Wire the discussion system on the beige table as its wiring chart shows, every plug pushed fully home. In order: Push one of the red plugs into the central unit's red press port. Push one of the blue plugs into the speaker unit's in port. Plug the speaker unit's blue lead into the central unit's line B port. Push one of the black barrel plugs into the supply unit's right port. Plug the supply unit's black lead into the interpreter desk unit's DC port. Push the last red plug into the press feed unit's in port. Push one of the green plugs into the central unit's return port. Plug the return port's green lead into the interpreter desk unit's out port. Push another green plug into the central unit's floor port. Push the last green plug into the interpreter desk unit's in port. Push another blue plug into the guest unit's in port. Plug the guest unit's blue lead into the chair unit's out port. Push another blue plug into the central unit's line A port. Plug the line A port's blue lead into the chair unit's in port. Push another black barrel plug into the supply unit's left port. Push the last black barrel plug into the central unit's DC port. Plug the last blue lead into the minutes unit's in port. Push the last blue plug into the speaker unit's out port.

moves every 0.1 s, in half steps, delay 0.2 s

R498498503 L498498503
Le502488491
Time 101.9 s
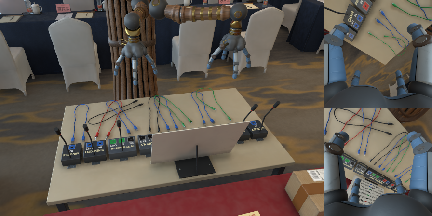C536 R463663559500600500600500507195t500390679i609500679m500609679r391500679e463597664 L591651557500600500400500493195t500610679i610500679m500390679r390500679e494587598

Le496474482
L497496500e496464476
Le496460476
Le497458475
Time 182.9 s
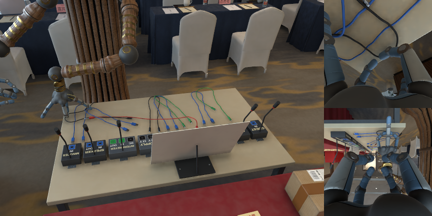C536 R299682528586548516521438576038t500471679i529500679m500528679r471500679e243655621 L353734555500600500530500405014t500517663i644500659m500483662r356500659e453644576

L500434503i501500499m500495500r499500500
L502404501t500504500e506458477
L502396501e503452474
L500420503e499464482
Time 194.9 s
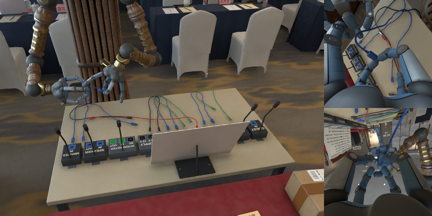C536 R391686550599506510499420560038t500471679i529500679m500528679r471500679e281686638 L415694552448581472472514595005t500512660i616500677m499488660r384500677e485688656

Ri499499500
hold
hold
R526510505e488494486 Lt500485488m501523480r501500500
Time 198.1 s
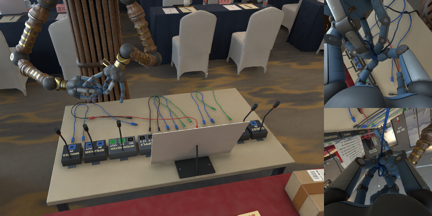C536 R409688552599511493513407534007t500489678i515501674m501516678r485499677e264675629 L415694552448581472472514595005t500511660i616500677m500487660r385500677e485688656

Lt500503501i521500488m500499500r478500488
Lt500506503m500495503r483500490
Lt500506503i516500489m500494503r485500489
Lt500505502i512500491m499495502r490500491
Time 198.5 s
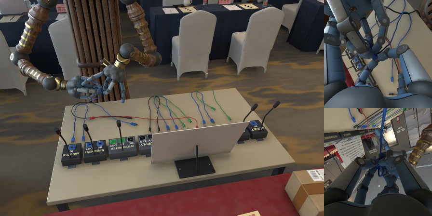C536 R409688552599512493513407534006t500490678i514501673m501516678r486499677e264675629 L415693552448581472472514595008t500514661i632500668m500486660r367500668e485688656

L504492508t500506501m499493501r491500492
L513478516t500504500m500496500r495500496
L517470524t500502500m500498500
L514470531i502500498m500501500r496500497
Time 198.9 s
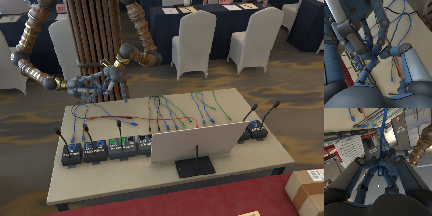C536 R409688552599511493513407534006t500489678i514501673m501515678r486499677e264676629 L416692553448581472472514595023t500521663i645500659m500478663r358500661e485688656

L509476540r498500498e508500519
L506478548e507502526
L506480551r499500499e518496529
L505480552e543484526
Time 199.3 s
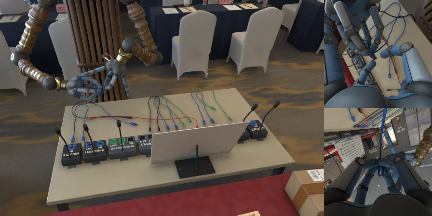C536 R409688552599511493513407534006t500489678i514501673m501515678r486499677e264676629 L418686561448581472471515595024t500522663i644500659m500478663r355500659e487688661

L503486541r497500497e546482519
L501494521e523490506
L499498504502500501500e507498498
L499500502
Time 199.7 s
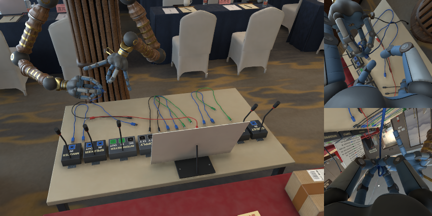C536 R409688552599511493513407534006t500489678i514501674m501515678r486499677e264676629 L419683570448581472471515595024t500522663i644500659m500478663r356500659e494686666

hold
hold
hold
hold
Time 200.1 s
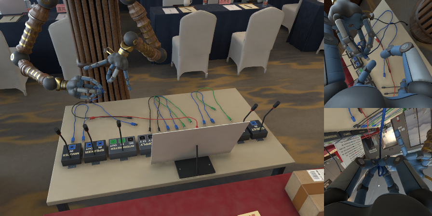C536 R409688552599511493513407534006t500489678i514501674m502515678r486499677e264676629 L419683570448581472471514595024t500522663i644500659m500478663r356500660e494686666

hold
R503500487510506510500 L542508498500508487500
R505502474519512520500 L582516493500518474500
R508500471521512522500 L591518491501520473500
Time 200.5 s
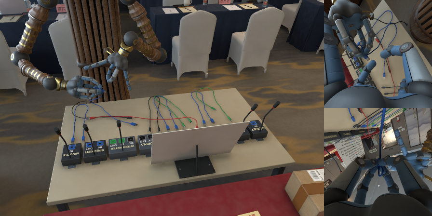C536 R410688552599512492514407533006t500489678i514501674m502515678r486499677e263674626 L420683570449581473472514595024t500522663i644500659m500478663r356500660e497684665

R508498473519514520500e473444418 L586516491504518475500
R509498476519514520500e502480453 L588516495505518474500
R507496475521516522500e525510479 L592516496504520472500
R507498472521520525500e536520483 L596518494505520471500
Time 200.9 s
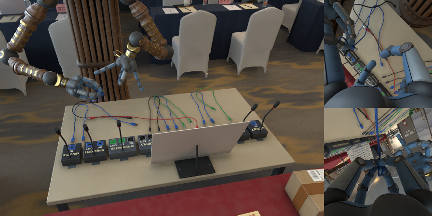C536 R411689545594530486532407516006t500489678i514501674m502515678r486499677e258664610 L440688568463591481490517598024t500522663i644500659m500478663r356500660e512674660

R509500469520522523500 L596520492507522472500
R509502466520522523500 L596520492508522473500
R508500468520522523500 L596518492508522473500
R506500469518524522500 L596518492511524473500
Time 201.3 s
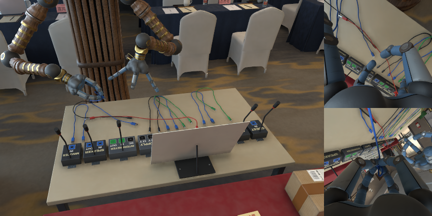C536 R413690537585548480548413495006t500489678i514501674m502515678r486499677e266668606 L462693566480597490510513599024t500522663i644500660m500478663r356500660e525662657

R506500469517526521500 L595520493511524473500
R508500471517526521500 L568514495508516481500
R510500472517526521500 L528504500
R510500472517526521500 Li503500497
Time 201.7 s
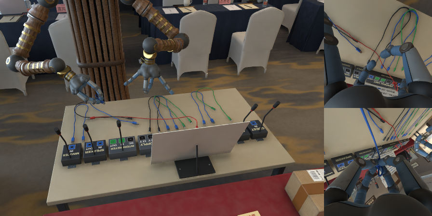C536 R414691530573563475558422476006t500489678i514501674m502515678r486499677e274671600 L482697564496600499527502596024t500522663i644500660m500478663r356500660e532653654

R509500469514526521500
R509500469511528521500
R508502471511530521500
R508500471511530519500
